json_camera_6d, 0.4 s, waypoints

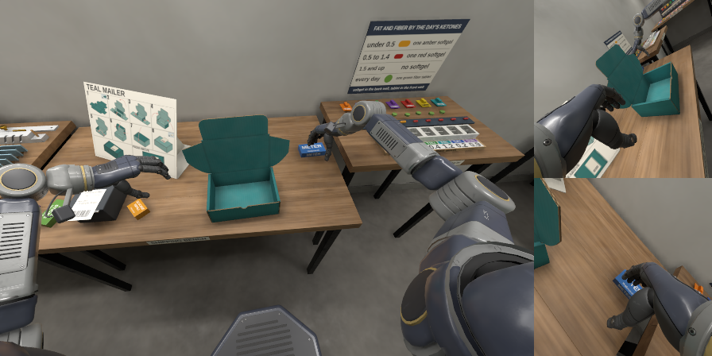R 198 -108 764, -8 69 72, -48 -66 58, 84, tips 15 -3 125, 21 96 125, 4 96 125, -12 97 122, -27 97 106. L -315 19 561, 33 37 87, -71 71 -4, 63, tips 15 -8 124, 21 -86 125, 4 -85 125, -12 -86 121, -27 -89 109. Base. Head -9 50. Camera 622, 0 -64 -77
{"right": {"position": [0.198, -0.108, 0.764], "rotation": [-0.873, 0.303, -0.382, -0.482, -0.660, 0.576], "gripper": 0.084, "thumb": [0.015, -0.003, 0.125], "index": [0.021, 0.096, 0.125], "middle": [0.004, 0.096, 0.125], "ring": [-0.012, 0.097, 0.122], "little": [-0.027, 0.097, 0.106]}, "left": {"position": [-0.315, 0.019, 0.561], "rotation": [0.626, 0.602, -0.496, -0.708, 0.705, -0.038], "gripper": 0.063, "thumb": [0.015, -0.008, 0.124], "index": [0.021, -0.086, 0.125], "middle": [0.004, -0.085, 0.125], "ring": [-0.012, -0.086, 0.121], "little": [-0.027, -0.089, 0.109]}, "base": [0.000, 0.000, 0.000], "head": [-0.161, 0.876]}

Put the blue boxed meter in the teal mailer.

{"right": {"position": [0.214, -0.177, 0.840], "rotation": [-0.989, 0.114, -0.094, -0.148, -0.759, 0.634], "gripper": 0.084, "thumb": [0.015, -0.002, 0.125], "index": [0.021, 0.096, 0.125], "middle": [0.004, 0.096, 0.125], "ring": [-0.012, 0.097, 0.122], "little": [-0.027, 0.097, 0.106]}, "left": {"position": [-0.315, 0.019, 0.561], "rotation": [0.625, 0.602, -0.497, -0.709, 0.704, -0.039], "gripper": 0.062, "thumb": [0.015, -0.008, 0.124], "index": [0.021, -0.086, 0.125], "middle": [0.004, -0.086, 0.125], "ring": [-0.012, -0.086, 0.121], "little": [-0.027, -0.089, 0.109]}, "base": [0.000, 0.000, 0.000], "head": [-0.161, 0.876]}
